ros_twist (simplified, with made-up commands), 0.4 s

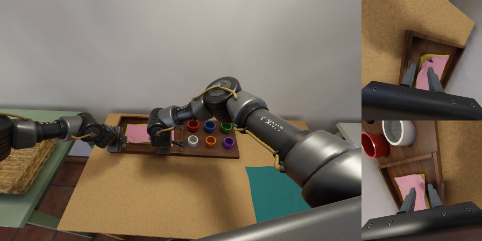R 573 -42 845, 44 -11 -89, -86 22 -46, 31. L 628 170 844, 44 -12 -89, 86 -22 46, 30. Base. Head -12 50. Camera 126 -15 1546, 63 -13 -77, -21 -98 0

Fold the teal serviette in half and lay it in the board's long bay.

right_twist: {linear: {x: 0.001, y: -0.108, z: 0.050}, angular: {x: -0.12, y: 0.36, z: 0.49}}
right_gripper: {position: 0.031}
left_twist: {linear: {x: -0.108, y: -0.126, z: 0.050}, angular: {x: -0.11, y: 0.35, z: 0.49}}
left_gripper: {position: 0.030}
cmd_vel: {linear: {x: 0.000, y: 0.000}, angular: {z: 0.000}}
head: {pan: 0.00, tilt: 0.00}
